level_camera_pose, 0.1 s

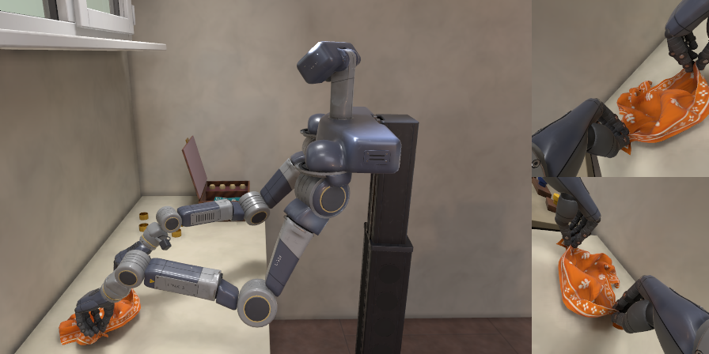R -423 679 1090, -14 99 -6, -90 -15 -41, 0, tips 15 36 125, 21 50 125, 4 50 127, -13 47 122, -27 48 110. L -432 679 897, -9 100 3, 96 9 -26, 0, tips 16 -37 125, 22 -50 126, 5 -46 125, -13 -47 122, -27 -49 110. Base. Camera 1542, 0 29 96, 100 0 0
R394670522486599494410485459000t500500500i500500500m500500500r500500500l500500500 L392670474491600503596509474000t500500500i500500500m500500500r500500500l500500500 B500500500

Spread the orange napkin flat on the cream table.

R395664524484598492409482461000t506543476i497477488m501485492r500501500 L393664473488599504596512476000t504460477i496524487m500511493
